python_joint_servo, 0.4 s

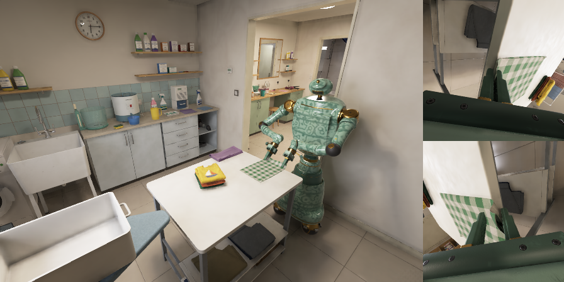R joints 33 44 -67 122 27 -91 10, 443 -179 817, 67 -1 -74, -74 -1 -67, 28. L joints 64 10 -103 103 46 -109 49, 439 -18 817, 67 -1 -74, 74 1 67, 3. Torso joints 329. Base. Camera 1729 707 1637, -56 -73 -40, -79 62 -2
right.servo_j([0.581, 0.769, -1.177, 2.131, 0.471, -1.587, 0.181])
right.gripper.move(0.028)
left.servo_j([1.114, 0.171, -1.795, 1.793, 0.808, -1.896, 0.848])
left.gripper.move(0.003)
torso.move(0.329)
base.move(0.000, 0.000, 0.000)

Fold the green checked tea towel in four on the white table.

right.servo_j([0.593, 0.782, -1.193, 2.166, 0.489, -1.620, 0.209])
left.servo_j([1.114, 0.171, -1.796, 1.791, 0.808, -1.892, 0.847])
left.gripper.move(0.001)
